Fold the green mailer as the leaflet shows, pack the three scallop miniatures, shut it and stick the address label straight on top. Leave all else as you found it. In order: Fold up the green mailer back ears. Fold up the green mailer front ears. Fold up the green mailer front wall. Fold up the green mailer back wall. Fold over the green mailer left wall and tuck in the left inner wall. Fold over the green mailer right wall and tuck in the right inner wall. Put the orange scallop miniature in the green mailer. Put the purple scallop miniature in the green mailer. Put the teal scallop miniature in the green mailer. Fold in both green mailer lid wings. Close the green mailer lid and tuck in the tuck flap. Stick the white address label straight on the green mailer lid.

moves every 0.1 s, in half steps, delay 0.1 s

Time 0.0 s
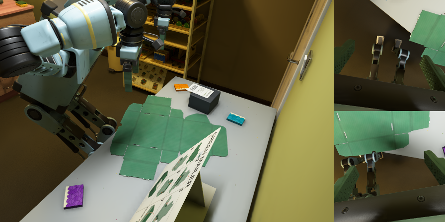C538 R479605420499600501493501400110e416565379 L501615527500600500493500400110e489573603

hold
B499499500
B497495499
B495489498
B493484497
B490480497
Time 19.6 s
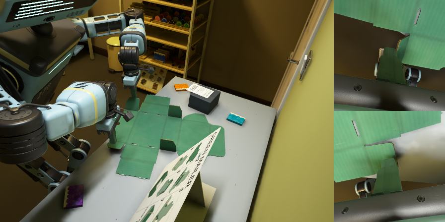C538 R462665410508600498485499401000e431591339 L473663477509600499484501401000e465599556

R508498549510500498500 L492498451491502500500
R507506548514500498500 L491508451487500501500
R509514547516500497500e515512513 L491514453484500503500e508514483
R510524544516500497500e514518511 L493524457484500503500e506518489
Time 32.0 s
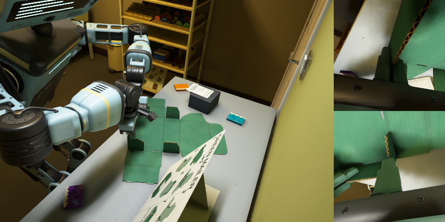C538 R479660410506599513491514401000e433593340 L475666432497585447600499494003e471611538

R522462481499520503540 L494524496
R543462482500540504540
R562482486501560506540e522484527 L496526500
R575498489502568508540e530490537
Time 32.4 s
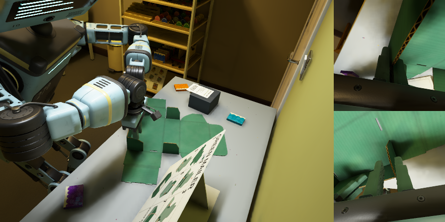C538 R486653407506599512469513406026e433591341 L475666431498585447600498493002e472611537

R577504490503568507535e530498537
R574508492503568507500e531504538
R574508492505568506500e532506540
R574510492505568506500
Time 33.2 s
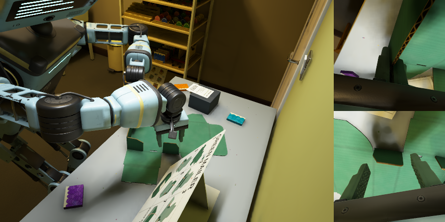C538 R515660405507599511404509474068e446594357 L475666431497585447600499493002e471611537

R504568498
R499544498
hold
R502502499500500500500
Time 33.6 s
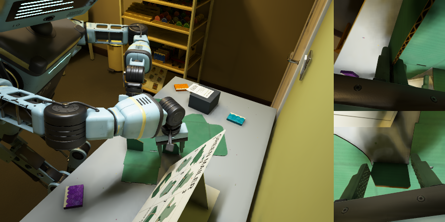C538 R516671404508599511402510481068e447600358 L475666431497585447600499493002e471611537

hold
R499502498
R490502498500496500500
R479498499500492500500
R474486501500494504500
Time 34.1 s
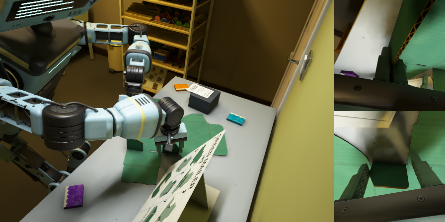C538 R514671404509599511403511479069e446600357 L475666431497585447600499492002e471611537

R472472502501496511500e492478493
R466466503501496513500e494476492
R457466502502498514500e488476488
R447470505501498515500
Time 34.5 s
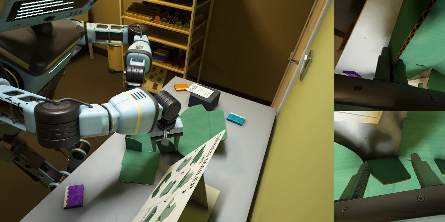C538 R509664404504599512403506477069e445596355 L474666431496585447600500491002e472611537

R444478504501496515500
R442488503501496515500
R444498502501496515500
R444508502502498514500
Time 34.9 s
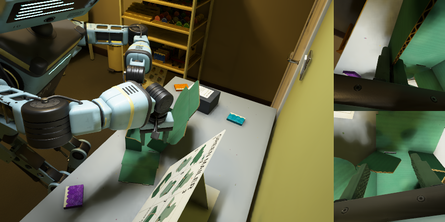C538 R497659405495599512403498476069e441592351 L474666431496585447600499491002e472611537

R450514501503500512495
R468514506500514509500
R484512512494528507492
R495512513493538503500
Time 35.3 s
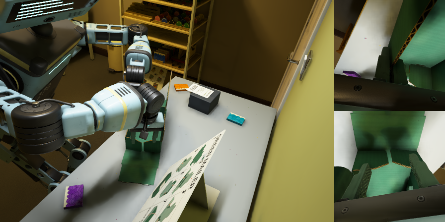C538 R489660406491599513402494483060e438592347 L474666431496585447600499491002e472611537

R500512513491538500500e506484513
R502518508493526494500
R502524504494510492500 L502524499501500502517
L501520502
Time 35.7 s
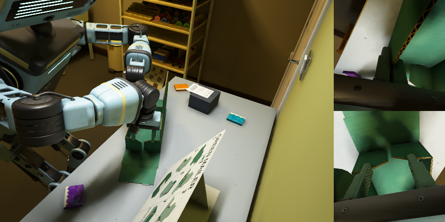C538 R489660409499600509400498506060e439589348 L474666431496585447600499491004e471611537

R497522499498500501496 L504498505
R497522499 L505462524
L505438540
L511436552
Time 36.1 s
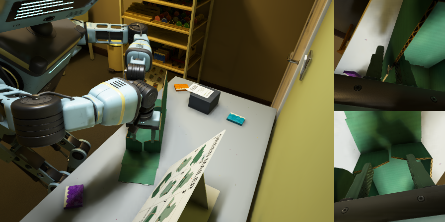C538 R489660409500600508400500506057e438588348 L474664435496585447600500491019e471611540

R498522501501500502500 L515448561503504501500
L521466572513526499500
L526482578524548495480
L528490579530558493500
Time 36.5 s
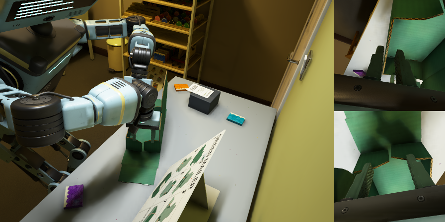C538 R489660409500600509400500506057e438588348 L478654449491588454598499479019e468605551

L527494580529560491500e498474501
L527496582526560485500
L529498581525560482500
L529496581524560480500
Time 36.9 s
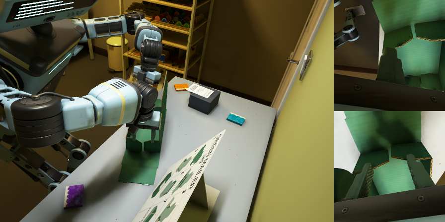C538 R489660409500600509400500506057e438589348 L483652467485596479579499438000e467600552

L529496581523560478500
L529500581519560475500
L529506581514560474500e476486547
L531518576511560473500
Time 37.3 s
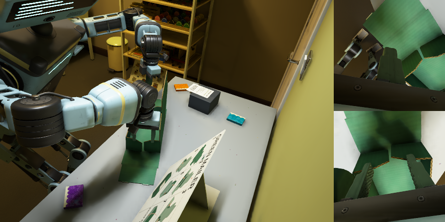C538 R489660409500600509400500506057e438589348 L489652485497600498544500410000e464597557

L532534569509558472500
L533552555504558471500
L532564545502556472500
L530574526500536482500
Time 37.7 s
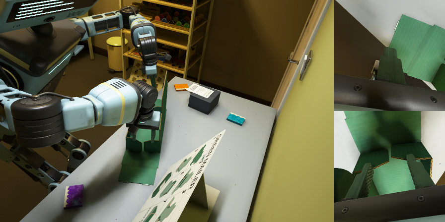C538 R489660409500600509400500506057e438589348 L496660499519598500501500400000e458600570

L523576511
L515550504
hold
hold
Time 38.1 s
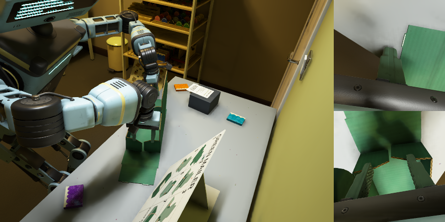C538 R489660409500600509400500506057e438589348 L500672502524597498491500400000e456607573

hold
hold
hold
L504502498
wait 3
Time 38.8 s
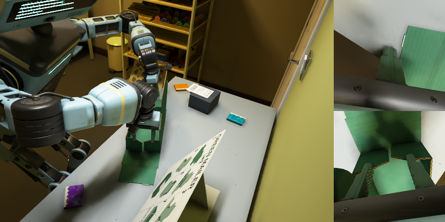C538 R489660409500600509400500506057e438589348 L500672501524597498491500400000e456607573

L499510498
L497518493
L496516482e509498487
L500506476
L501504478
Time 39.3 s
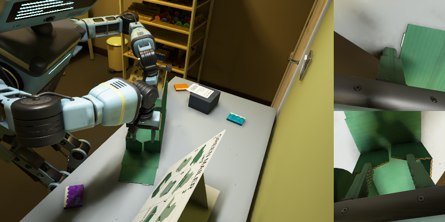C538 R489660409500600508400500506057e438588348 L499674500524597498491500400000e457607572

L500504487500500500500
L501504493
hold
L501502493
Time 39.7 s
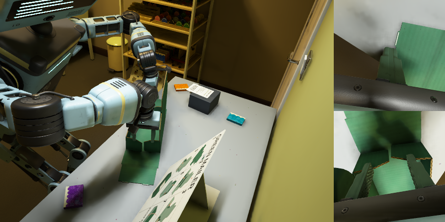C538 R489660409500600508400500506057e438588348 L499674498524597499492501400000e458607570

L503494492
L502480490496500502500
L503462483489500501500
L502452475481500502500
L499452465470500503500
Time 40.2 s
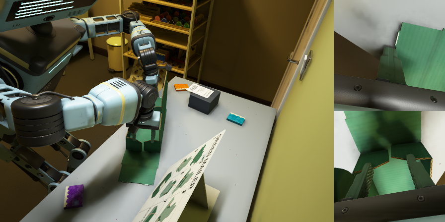C538 R489660409500600508400500506057e438588348 L499670498524597497492499400000e458605570

L499460456461500503500
L500480447457500502500
R500520500501500502506 L501506442460500503500
R502518499 L507532453462498500500
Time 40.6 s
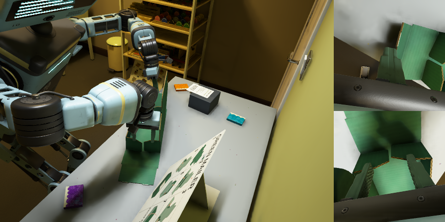C538 R489660408500600508400500506056e438588348 L499661490522594473492474404000e454606575

R502516499 L509544467464496495525
L507514477466494489500
L502488475469490486540
L502472471470488483533e481508520
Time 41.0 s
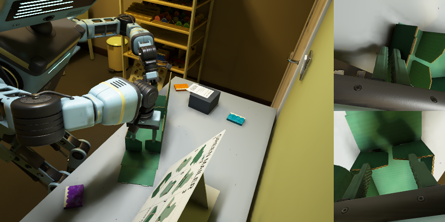C538 R490660409500600508400500506062e438588348 L500666483526583451493451413014e451613579

L499478470474486481500
L498492463483488483500
L497498455496490486489
L497488446517490485500
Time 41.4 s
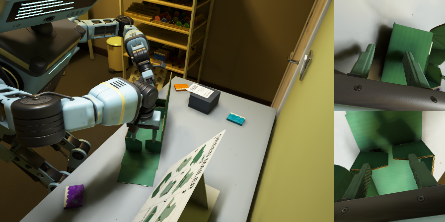C538 R490660409500600509400500506062e438589348 L499661476541569440494437423047e448617581

L496474440536490483486
L497474437551494483500e583460380
L498486439561496485500e581444356
L500496447564498486500
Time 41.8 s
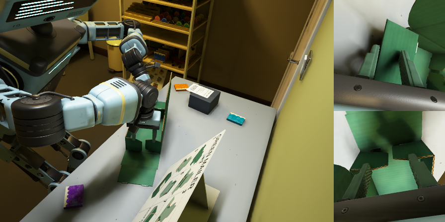C538 R490660409500600509400500506062e438588348 L498657464553574459493456411034e461614564

L501504460560498487496
L501518479544498490500
L504532498525500497494
L503546505
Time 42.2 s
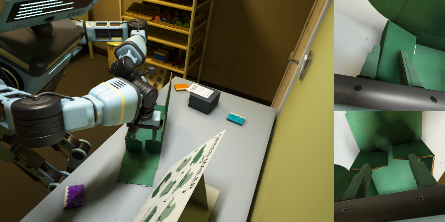C538 R490660409500600509400500506062e438589348 L498657456562578492492496400030e472605537

L502554504504500503490
L502550510503500501488
L501554511502500504491
L500552509
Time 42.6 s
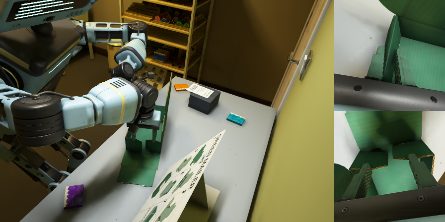C538 R490660409501600509400500506062e438589348 L498662458563578494492499400015e472608537

L503534505504500503497
hold
L504520503
L504534503
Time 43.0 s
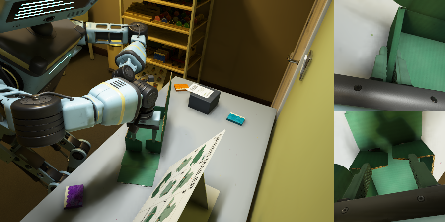C538 R490660409501600509400500506062e438589348 L498667458562578493490499400009e471610538

L502548504
L502558504
L502554504
L502554504
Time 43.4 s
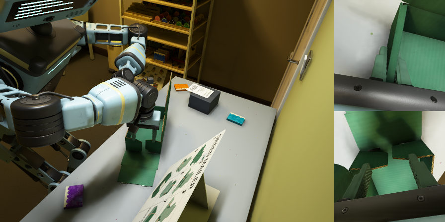C538 R490660409501600509400500506062e438589348 L498669458563578493491499400010e471612538

L502548504504498503504
R505504497500500500500 L505502497500500500500
hold
R504504498
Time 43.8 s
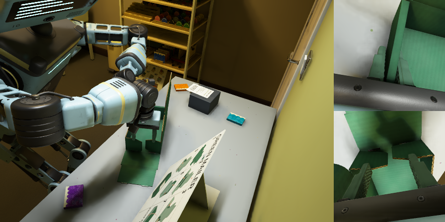C538 R490660409500600509400500506062e438589348 L497670458559581493490499400014e471612538

hold
L502502504500500496496
L499504503501500497500
hold
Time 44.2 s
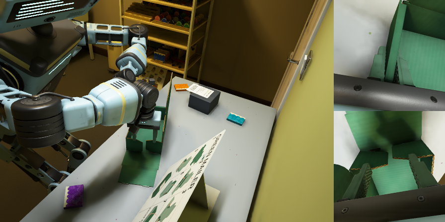C538 R490660408501600509400500506062e438589348 L498670458561579493491498400011e471612538

hold
hold
hold
R498478492500494500500 L498512501502500499496
R499458478498486501460 L498518501
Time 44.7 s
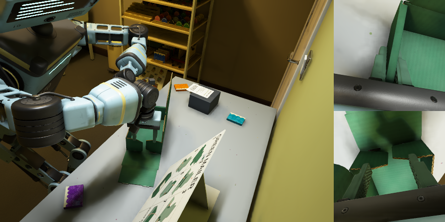C538 R490660408500600508400500506062e438589348 L498670458561579493491499400011e471612538

R498462457493464499460
R499486441488444499460 L499518503499500498496
R500502434486436498460e481500478
R499510432486436498470e477500475
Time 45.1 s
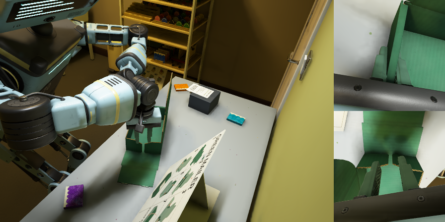C538 R490653398500600503403500475022e435587345 L498670458561579493490498400009e471612538

R497512433487434495500
R498514435488434493500
R498518435489434490500
R499522436490434489500
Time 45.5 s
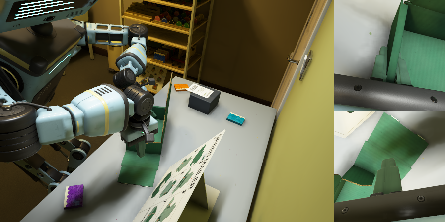C538 R489656384506600494427500432000e429588338 L498670458561579493490498400009e471612538

R500528438490434489500e455514461
R501534442492436488500
R503542450495436489500
R506554460497438488500
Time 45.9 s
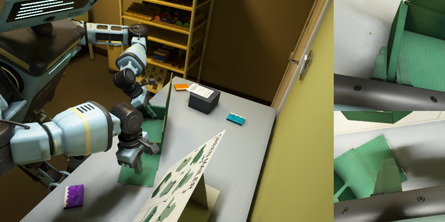C538 R489662371517598495468500405000e420592329 L498670458561579493490498400009e471612538

R511560477498456490500
R514560491497478495500
R510538498499492498500
hold
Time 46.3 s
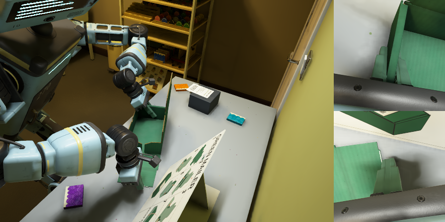C538 R491675367524597499495500400000e416599326 L498670458561579493490498400009e471612538

hold
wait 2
R503502501
R494506501
R480516500
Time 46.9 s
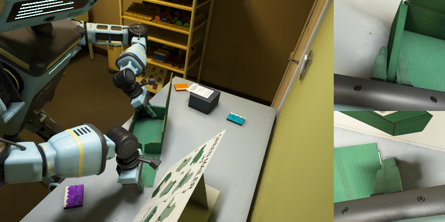C538 R491675367524597499496500400000e416600326 L498670458561579493490498400009e471612538

R478518506
R488510517
R493512523e513494505
R496512520502498504500
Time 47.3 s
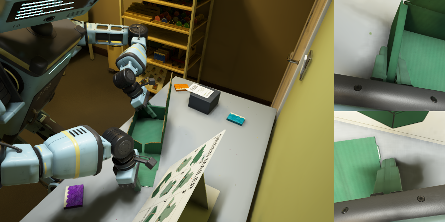C538 R488676367525597498495500400000e414601325 L498670458561579493490498400009e471612538

L498518501
hold
hold
R496500511504506503500
